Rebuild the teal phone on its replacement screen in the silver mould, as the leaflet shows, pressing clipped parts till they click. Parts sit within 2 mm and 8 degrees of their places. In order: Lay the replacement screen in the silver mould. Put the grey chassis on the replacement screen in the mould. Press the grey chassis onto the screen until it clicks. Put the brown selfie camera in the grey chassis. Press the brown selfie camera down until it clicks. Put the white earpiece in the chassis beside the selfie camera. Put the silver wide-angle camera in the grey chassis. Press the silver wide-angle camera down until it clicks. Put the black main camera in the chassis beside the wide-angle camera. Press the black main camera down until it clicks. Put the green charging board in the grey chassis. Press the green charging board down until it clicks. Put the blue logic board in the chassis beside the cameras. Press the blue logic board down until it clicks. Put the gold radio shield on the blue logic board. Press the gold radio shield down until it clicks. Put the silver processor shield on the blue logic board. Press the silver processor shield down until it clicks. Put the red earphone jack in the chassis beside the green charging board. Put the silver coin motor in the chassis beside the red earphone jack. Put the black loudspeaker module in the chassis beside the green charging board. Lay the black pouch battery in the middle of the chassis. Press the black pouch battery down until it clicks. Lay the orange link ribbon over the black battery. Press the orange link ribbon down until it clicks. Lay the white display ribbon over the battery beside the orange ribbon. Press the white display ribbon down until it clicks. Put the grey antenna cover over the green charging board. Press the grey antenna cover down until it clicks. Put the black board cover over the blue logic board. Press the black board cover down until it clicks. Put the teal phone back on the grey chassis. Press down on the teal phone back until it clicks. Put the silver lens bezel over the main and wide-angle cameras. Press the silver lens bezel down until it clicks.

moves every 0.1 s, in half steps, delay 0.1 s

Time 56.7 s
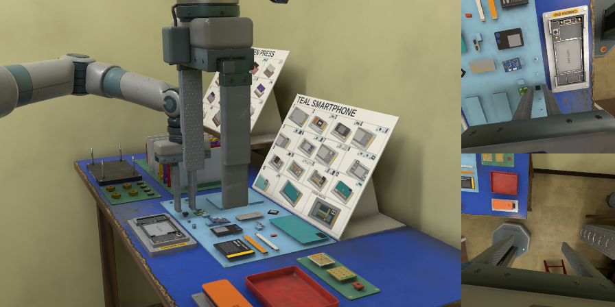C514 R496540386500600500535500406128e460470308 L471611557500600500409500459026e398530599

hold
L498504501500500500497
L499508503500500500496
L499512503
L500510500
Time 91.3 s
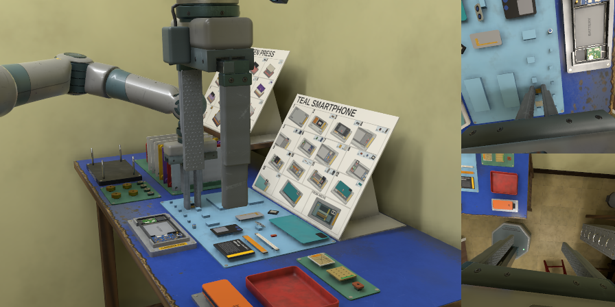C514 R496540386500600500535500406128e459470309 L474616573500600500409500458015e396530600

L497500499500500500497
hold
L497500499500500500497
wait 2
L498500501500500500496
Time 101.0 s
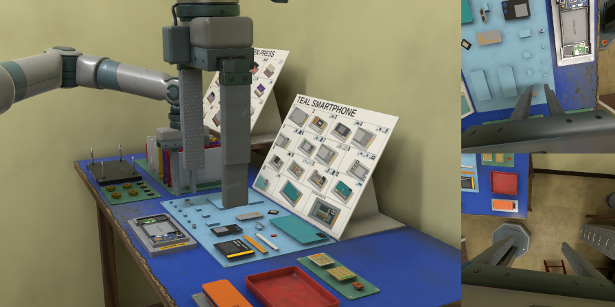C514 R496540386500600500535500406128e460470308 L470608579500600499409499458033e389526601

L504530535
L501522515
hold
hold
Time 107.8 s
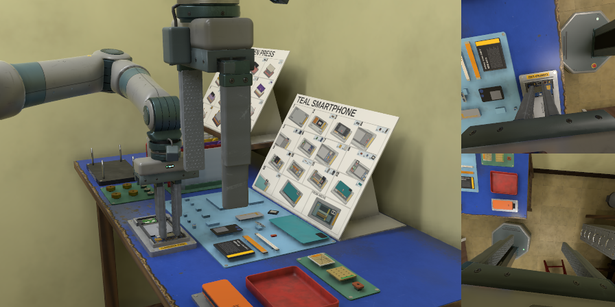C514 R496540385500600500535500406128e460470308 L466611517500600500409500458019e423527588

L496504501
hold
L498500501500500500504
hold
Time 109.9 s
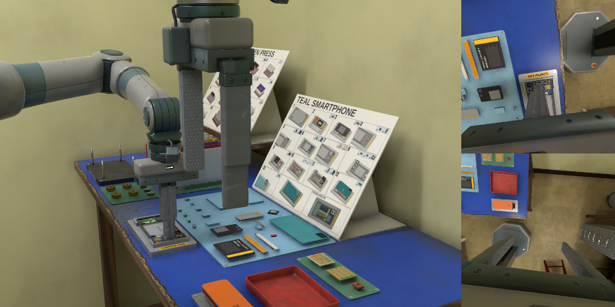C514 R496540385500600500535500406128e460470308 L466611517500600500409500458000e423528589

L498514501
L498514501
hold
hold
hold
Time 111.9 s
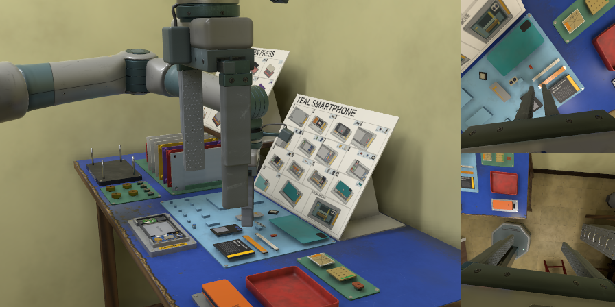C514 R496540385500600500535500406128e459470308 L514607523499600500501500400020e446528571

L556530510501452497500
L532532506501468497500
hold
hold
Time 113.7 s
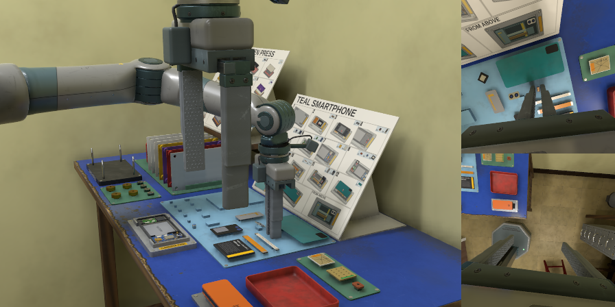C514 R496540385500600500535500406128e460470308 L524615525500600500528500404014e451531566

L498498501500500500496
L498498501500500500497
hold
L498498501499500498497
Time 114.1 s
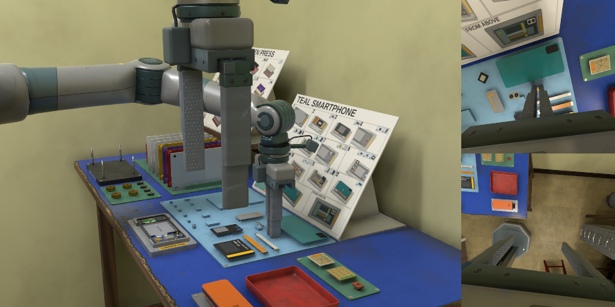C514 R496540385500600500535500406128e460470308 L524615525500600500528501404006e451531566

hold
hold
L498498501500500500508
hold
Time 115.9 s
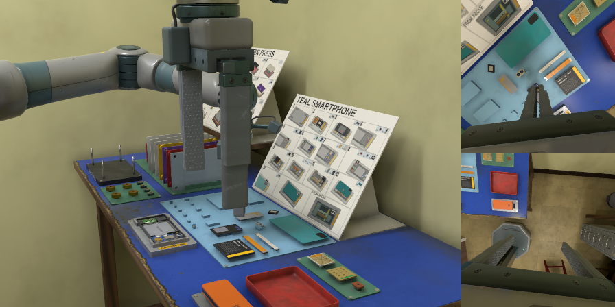C514 R496540385500600500535501406128e459471308 L499604530501600500480500402006e430524584

L350498531501570502500
L350498531501570502500
L350500531501572502500
L351500533499570503500
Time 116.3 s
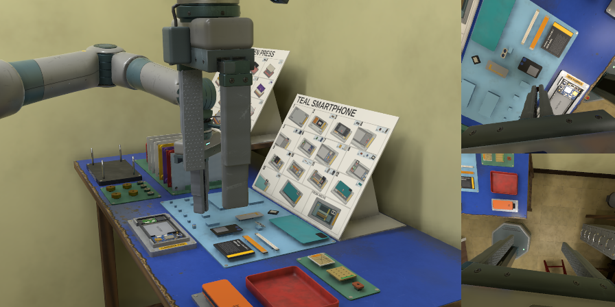C514 R496540385500600500535500406128e460470308 L477604535501600500446501416006e413524593

L354504532499568503500
L362508529499564503500
L381518524501558502500
L407526518500548500500e416516519
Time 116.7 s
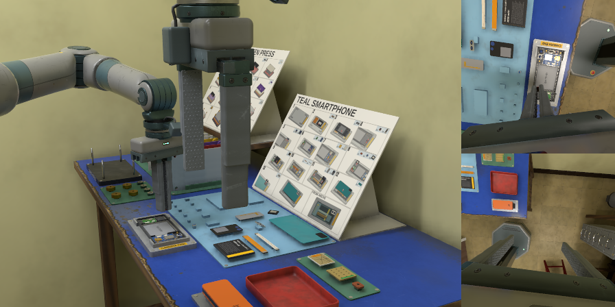C514 R496540386500600500535500406128e460470308 L455604540500600500420500440006e394526600

L438532511500536500500e448512510
L464530506500522500500
L482522504
L492512501500506500500
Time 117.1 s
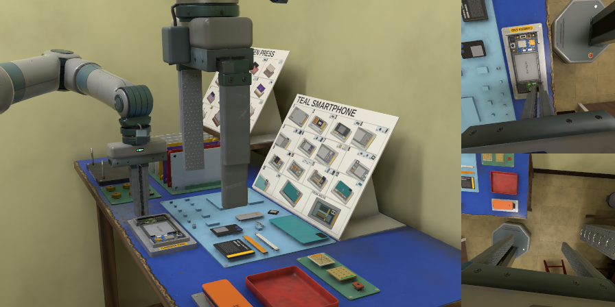C514 R496540386500600500535500406128e460470308 L446609542500600500410500457006e387528601

hold
hold
hold
hold
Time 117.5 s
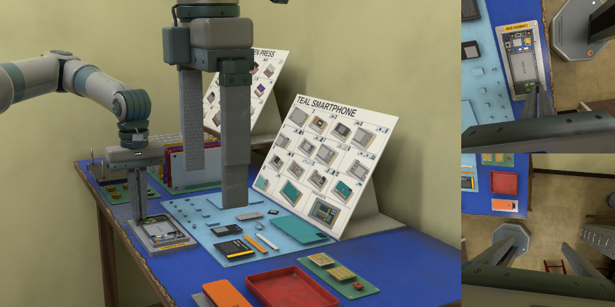C514 R496540386500600500535500406128e460470308 L445610542500600500409500458006e386528601

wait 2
L498500501
L498502501
L498504501
hold
L497502499
hold
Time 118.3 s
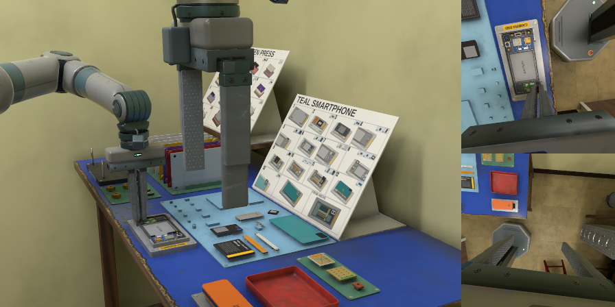C514 R496540386500600500535500406128e460470308 L445611542500600500409500458006e386529601

hold
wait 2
L498498501500500500510
L498498501500500500504
hold
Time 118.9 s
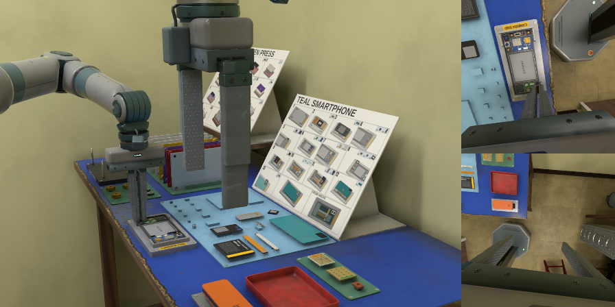C514 R496540386500600500535500406128e460470308 L445611542500600500409500458012e386529601

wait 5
L508492497
L518486496
L544482493
L571484490500500500511
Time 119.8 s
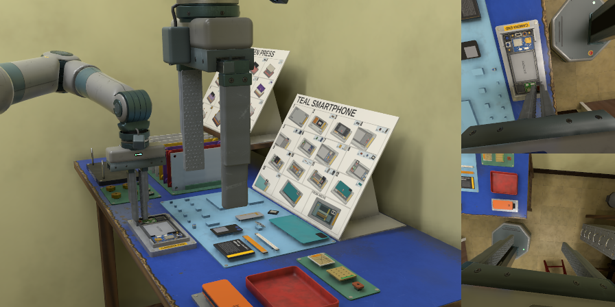C514 R496540386500600500535500406128e460470308 L447610542500600499409500458010e388528601

L596488490
L612492486
L614496486
L607500486e594494467
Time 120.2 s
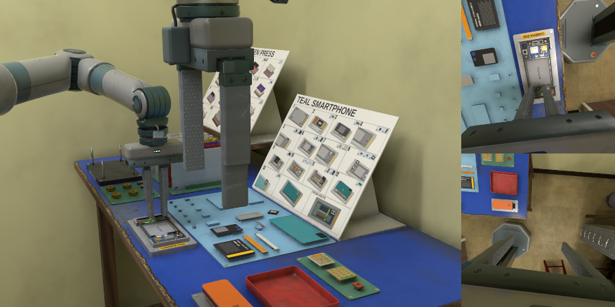C514 R496540386500600500535500406128e460470308 L461608540500600499409500458021e402527598

L592506489
L575510491
L551514495
L528516496
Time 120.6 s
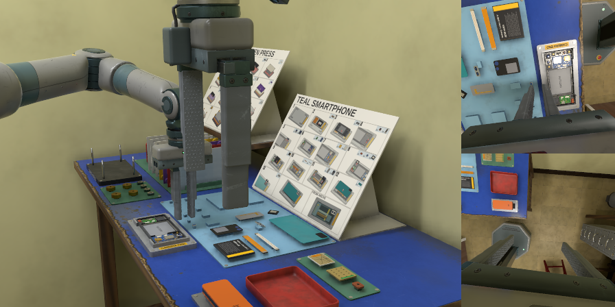C514 R496540385500600500535500406128e459471308 L475609538500600499409499458021e413527594

hold
L504508499
L500502500
L500500500
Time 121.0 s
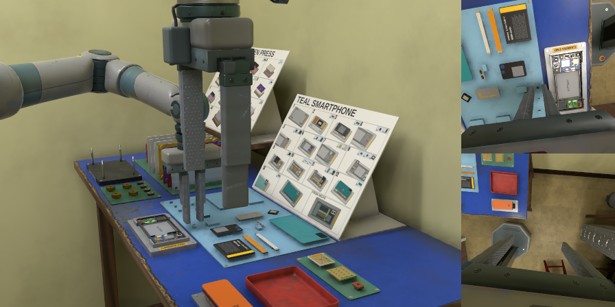C514 R496540385500600500535500406128e459471308 L478611538500600499409500458021e414528593

hold
hold
L500504500502500499497
L500508500502500499496
L499512498500500500497
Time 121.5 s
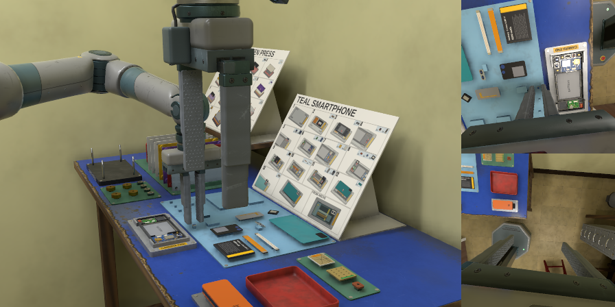C514 R496540385500600500535500406128e459471308 L478612538500600500409500458017e415528593

L499510498500500500500
hold
L498504501
hold
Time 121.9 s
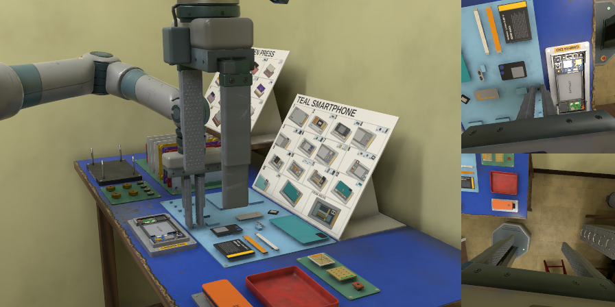C514 R496540385500600500535500406128e460471308 L478613538500600500409500458015e415529593

L498500501500500500497
L498498501500500500496
L497498499500500500497
hold
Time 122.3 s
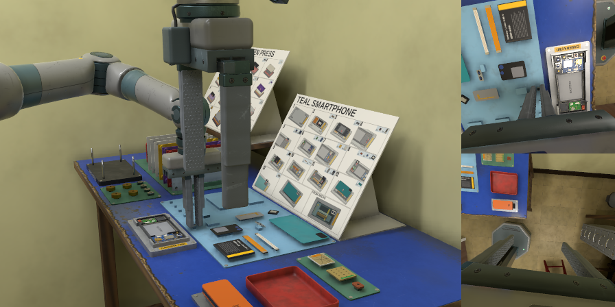C514 R496540385500600500535500406128e460471308 L478614538500600500409500458009e415529593

L497498499500500500497
hold
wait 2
L497486499
L489476500
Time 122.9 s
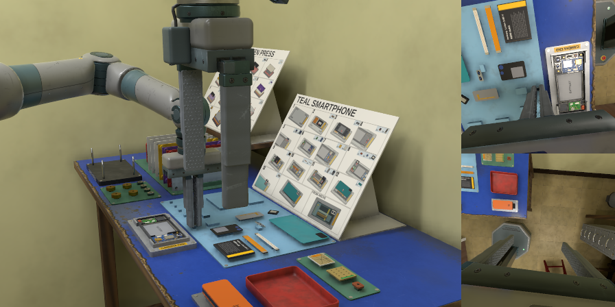C514 R496540385500600500535500406128e459471308 L478614538500600500409500458007e415529593

L466464501
L437462501
L408470503
L387480503e418488531
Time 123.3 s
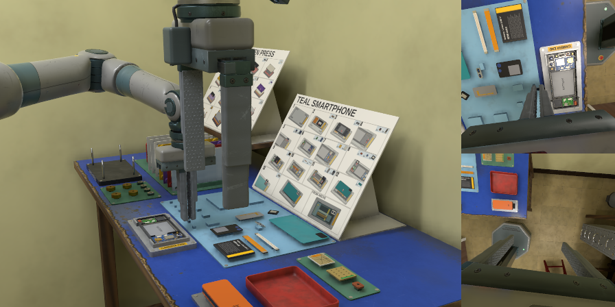C514 R496540385499600500535500406128e459471308 L471608538500600500409500458007e409527595

L382492503
L388498501
L403504500
L420508500
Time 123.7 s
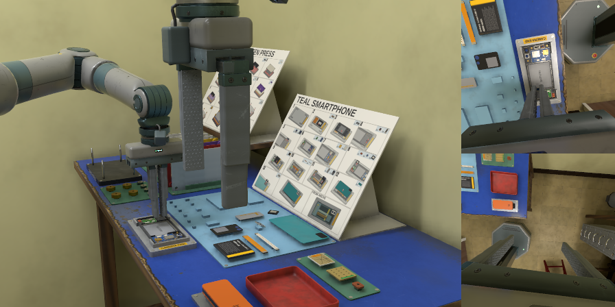C514 R496540385500600500535500406128e460470308 L454608538501600500409501458007e396527599

L443512501
L464514500
L483512500
hold
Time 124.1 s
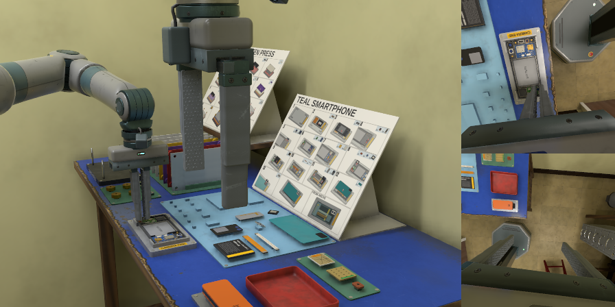C514 R496540386500600500535500406128e460470308 L447610539500600500409500458007e391528601

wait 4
L497498499
hold
hold
hold
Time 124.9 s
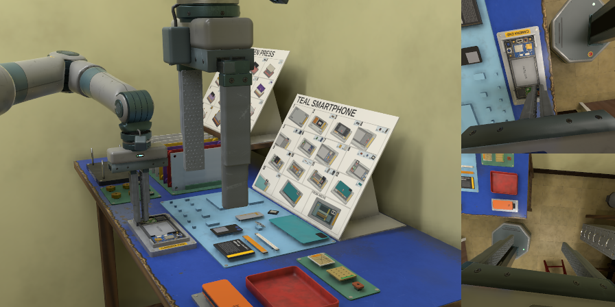C514 R496540386500600500535500406128e460470308 L447610539500600500409500458007e391528601

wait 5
L497500499
L497502499
L497504499
hold
hold
L498500501
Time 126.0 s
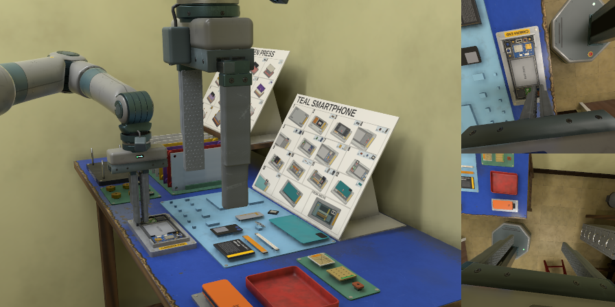C514 R496540386500600500535500406128e460470308 L447611538500600500409500458007e391529601

hold
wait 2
L497498499500500500504
hold
hold
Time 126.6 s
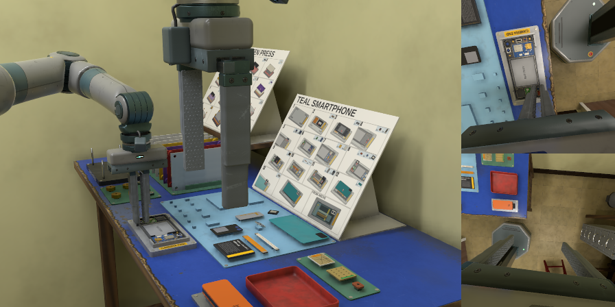C514 R496540386500600500535500406128e460470308 L447611539500600500409500458011e391529601

hold
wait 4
L505486502500496500500
L517474505500492500500
L547464513500484500500
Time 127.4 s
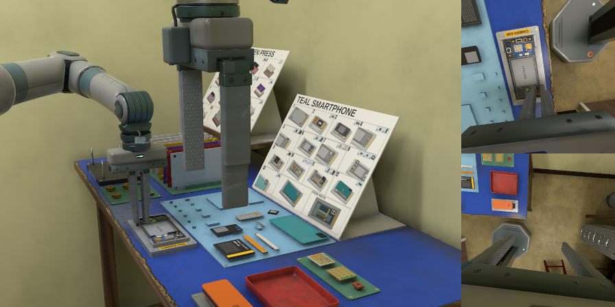C514 R496540386500600500535500406128e460470308 L447610539500600500410500457011e391528601

L579466521500478500521
L610474529500470500500e562480485
L627482536502466499500
L637490539502464499500
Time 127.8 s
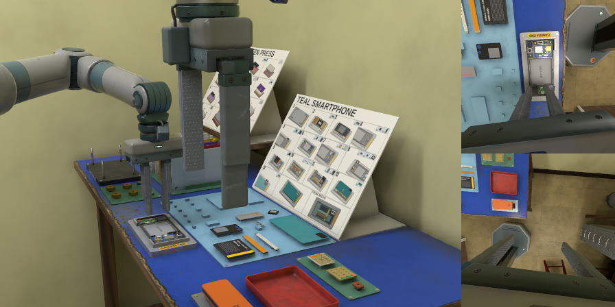C514 R496540386500600500535500406128e460470308 L461605543499600500416499445032e399526599

L639494540501464497500
L641496540501464497500
L641498540501464497500e591500462
L641498540501464497500e593496457
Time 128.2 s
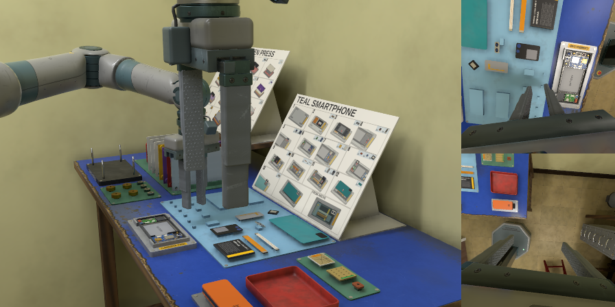C514 R496540386500600500535500406128e460470308 L483605549499600500428499430032e412525594

L643500539501464497500
L643500539501464497500
L641500540501464497500
L637504539501464497500
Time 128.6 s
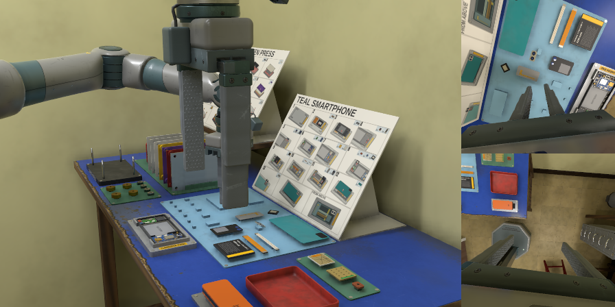C514 R496540385500600500535500406128e460470308 L505605555499600499443499418032e427526586

L628514538501466497500
L606528531501470497500e585522434
L583538524501474497500
L550540516503482497500
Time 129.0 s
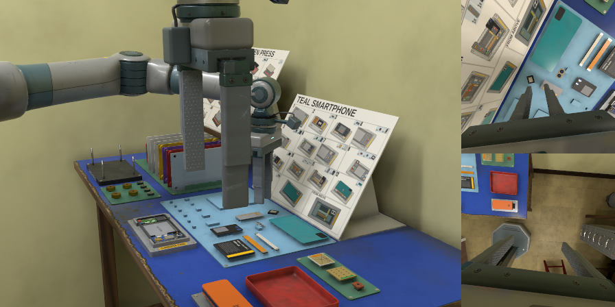C514 R496540385500600500535500406128e460470308 L523608560499600499457499410032e440529577

L527536510503488497500
L510524505
hold
hold
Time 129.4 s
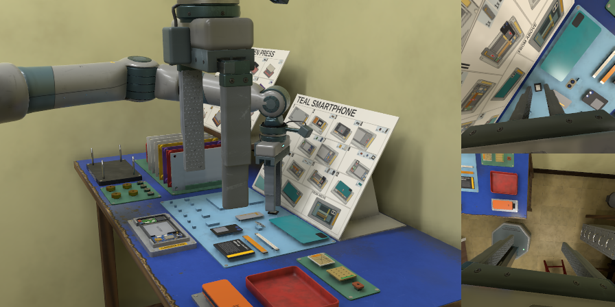C514 R496540385500600500535500406128e459470308 L526613561500600500462500407032e443531574

L498500501500500500500
L497500499
hold
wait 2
L497504499500500500497
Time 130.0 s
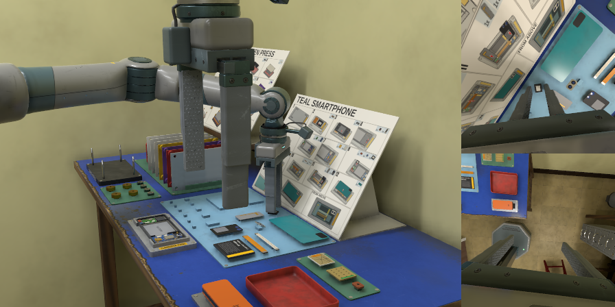C514 R496540385500600500535500406128e460470308 L526613561500600500462500407032e443531574

L497508499500500500496
L497510499
L498510501
hold
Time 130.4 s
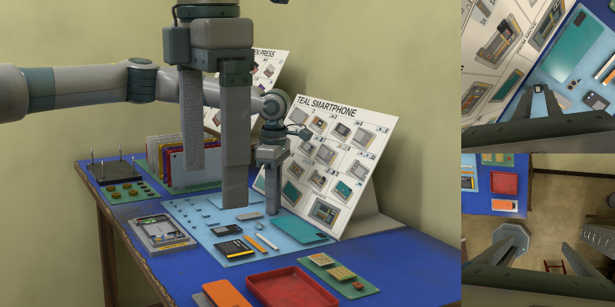C514 R496540385500600500535500406128e460470308 L526615561500600500462500407028e443532574

hold
L498500501
L498498501500500500497
L497498499500500500496
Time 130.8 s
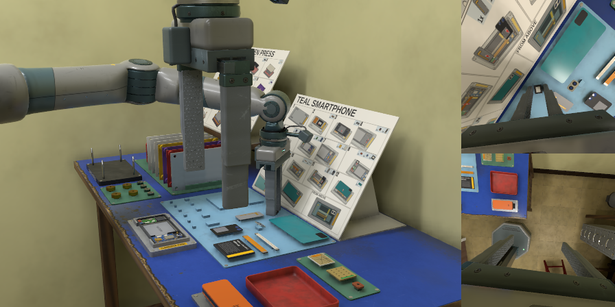C514 R496540385500600500535500406128e460470308 L526615561500600500462500407026e443533574

L497498499500500500497
hold
L496498501500500500497
hold
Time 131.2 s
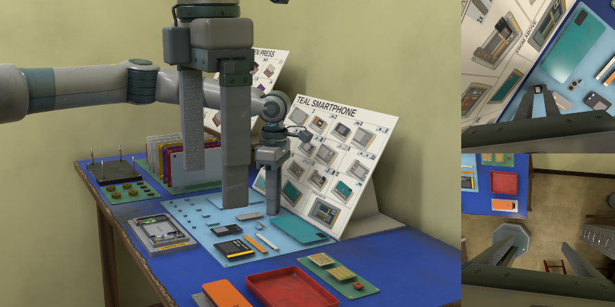C514 R496540385500600500535500406128e460470308 L526615561500600500462500407020e443533574

L496498501500500500497
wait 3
L497484499499504498500
L491466499499508498500
L466446493500516500500
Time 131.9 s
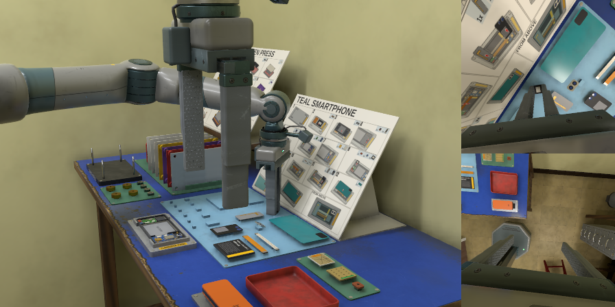C514 R496540385500600500535500406128e460470308 L526615561500600500461500408019e443532574

L433436485500526500500
L399446478500534500500e426464560
Re504496505 L374460474500538500500e409470568
L359480471500540500500e404476565
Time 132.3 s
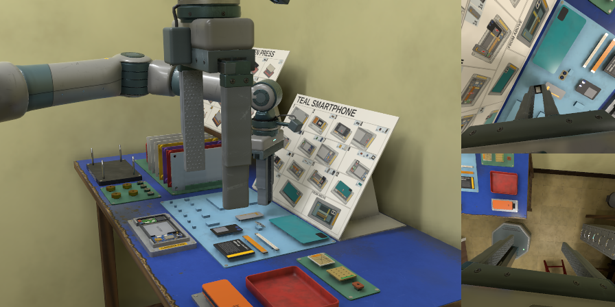C514 R496540385499600500535500406128e460470308 L517606559500600501450501414019e433526582

L352492469499542503500
L351496467499542503500
L348498466499542503500
L348498466499542503500
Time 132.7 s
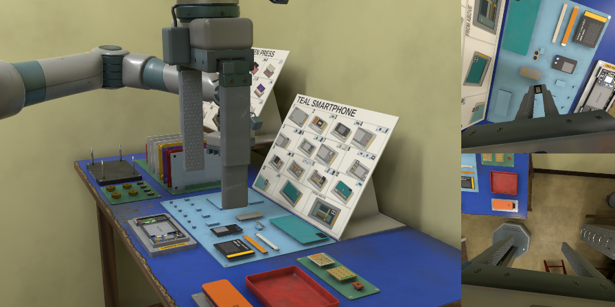C514 R496540385499600500535500406128e459470308 L495604554501600501432501426019e417525592

L348500466499542503500e406498539
L353502467499542503500
L360506468499540503500
L378514473499534503500
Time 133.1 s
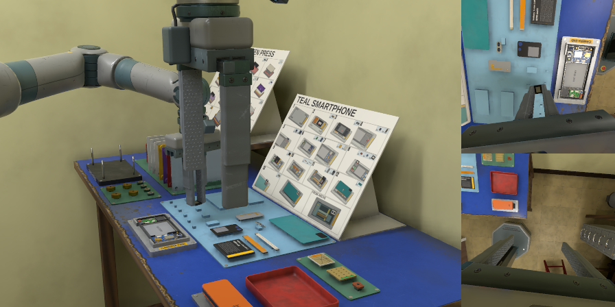C514 R496540386499600500535500406128e459470308 L473605549501600501418501443019e402525598

L401522477499530503500
L433528485499522503500
L461528490
L481522494
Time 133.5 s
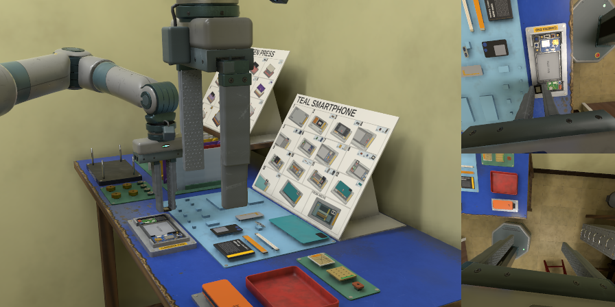C514 R496540386500600500535500406128e460470308 L459608546500600501410501456019e394527600

L490512497
hold
hold
hold
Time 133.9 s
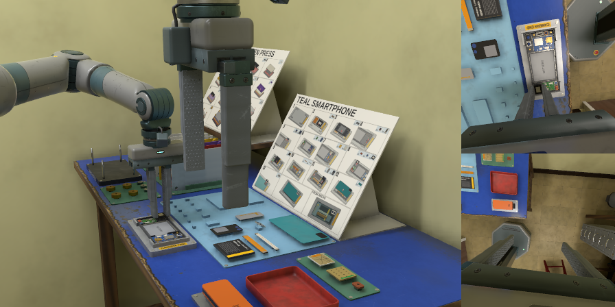C514 R496540386500600500535500406128e460470309 L457610546500600501410500457019e394528600

L498498501500502500500
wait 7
L499500498
L499502498
L499504496500498500500
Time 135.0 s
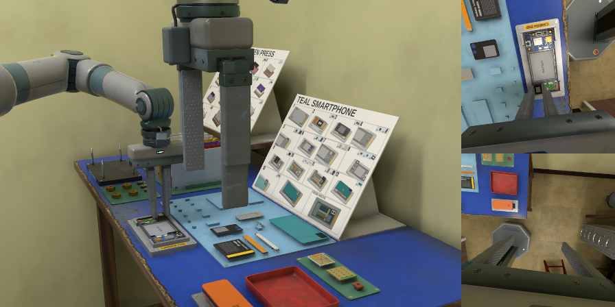C514 R496540386500600500535500406128e459470309 L457610546500600501409500458019e394528600

hold
L499502498
hold
hold
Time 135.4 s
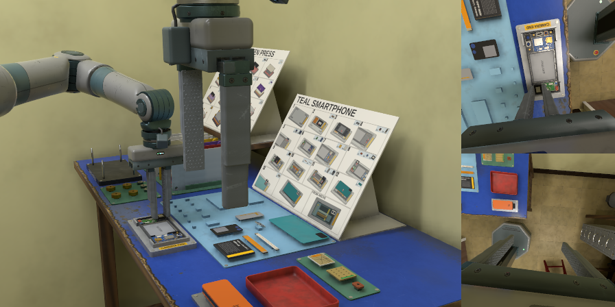C514 R496540386500600500535500406128e459470309 L457611545500600501410500457019e394528600

hold
hold
L497498499500500500504
hold
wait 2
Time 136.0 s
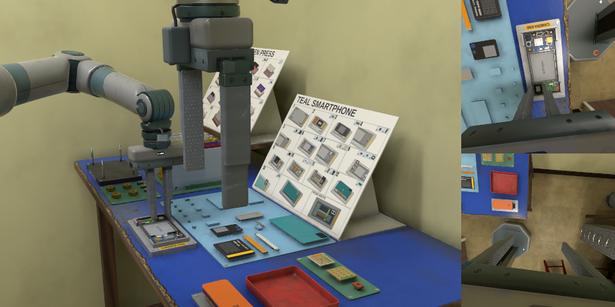C514 R496540386500600500535500406128e459470309 L457611545500600500410500457023e394528600

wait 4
L504488494500492500500
L512478485500480500500
L534472465500458500500
L558472442500436500540e586482474
L578480420500416500540e619484458
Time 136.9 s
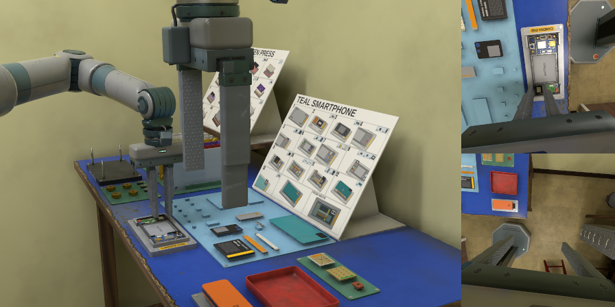C514 R496540386500600500535500406128e459470309 L460608543500600500415500447028e400527598

L590486407502404499540
L597494401501400497525
L598496398499398498500
L598498398499396498500
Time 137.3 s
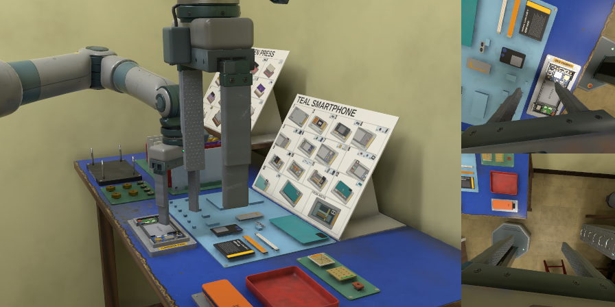C514 R496540385500600500535500406128e460470308 L474606529499600501450500413088e421526590

L598498398499396498500e622500419
L595502401499398498500
L590504407499404498500
L576510421499416498500
